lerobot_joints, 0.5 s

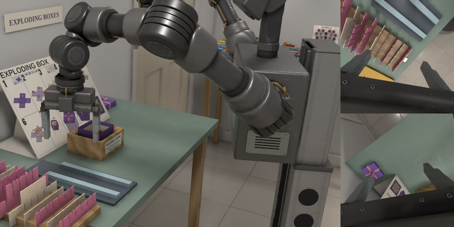R joints 154 38 -139 102 -80 45 -93, 461 -375 273, 0 1 -100, -77 63 1, 110. L joints 136 31 -133 88 -75 38 -131, 555 339 205, 1 0 -100, -100 -2 -1, 110. Torso joints 639. Base. Camera 261 1300 653, 5 -93 -36, -100 -7 5
{"right_j1.pos": 153.7, "right_j2.pos": 37.5, "right_j3.pos": -138.6, "right_j4.pos": 102.5, "right_j5.pos": -79.6, "right_j6.pos": 44.8, "right_j7.pos": -92.8, "right_grip.pos": 100, "left_j1.pos": 135.7, "left_j2.pos": 30.7, "left_j3.pos": -133.1, "left_j4.pos": 88.2, "left_j5.pos": -75.3, "left_j6.pos": 38.2, "left_j7.pos": -131.1, "left_grip.pos": 100, "t1.pos": 638.7, "forward.pos": 0.0, "left.pos": 0.0, "turn_left.pos": 0.0}

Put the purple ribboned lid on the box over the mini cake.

{"right_j1.pos": 143.8, "right_j2.pos": 32.0, "right_j3.pos": -140.4, "right_j4.pos": 85.5, "right_j5.pos": -79.7, "right_j6.pos": 44.3, "right_j7.pos": -43.9, "right_grip.pos": 100, "left_j1.pos": 140.4, "left_j2.pos": 31.9, "left_j3.pos": -138.4, "left_j4.pos": 86.0, "left_j5.pos": -77.4, "left_j6.pos": 41.6, "left_j7.pos": -138.3, "left_grip.pos": 100, "t1.pos": 638.6, "forward.pos": 0.0, "left.pos": 0.0, "turn_left.pos": 0.0}
